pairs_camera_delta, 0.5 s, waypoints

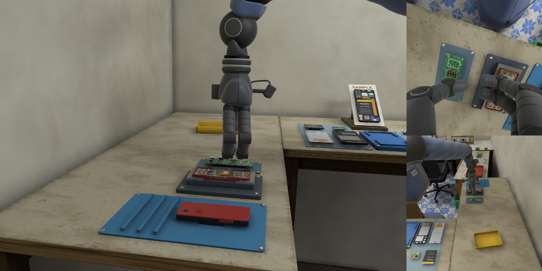R 63 44 732, -3 98 18, 2 18 -98, 21, tips 0 -22 159, 15 21 160, -15 21 160. Camera 251, 1 -97 -23

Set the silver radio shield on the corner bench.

position x=+14 y=+21 z=-72 rotation rx=+2.6 ry=+7.4 rz=+0.6 grip=+1 thumb thumb_x=+0 thumb_y=+0 thumb_z=+0 index index_x=+0 index_y=+0 index_z=+0 middle middle_x=+0 middle_y=+0 middle_z=+0
